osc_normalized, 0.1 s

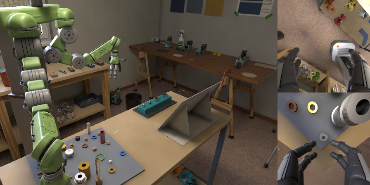R 438 -658 72, 0 0 -100, 99 15 0, 38, tips 18 -27 146, 18 27 147, -18 27 147, -18 -27 147. L 345 400 168, 0 0 -100, 0 -100 0, 126, tips 18 74 147, 18 -74 147, -18 -74 147, -18 74 147. Base. Camera 777 -1077 751, -14 89 -44, 98 17 2

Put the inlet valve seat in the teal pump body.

[-0.001, 0.009, -0.057, 0.000, 0.000, 0.000, 0.40, 0.000, 0.000, 0.000, 0.000, 0.000, 0.000, 0.000, 0.000, 0.000, 0.000, 0.000, 0.000, 0.000, 0.000, 0.000, 0.000, 0.000, 0.000, -1.00, 0.000, 0.000, 0.000, 0.000, 0.000, 0.000, 0.000, 0.000, 0.000, 0.000, 0.000, 0.000, 0.000, 0.000, 0.000]
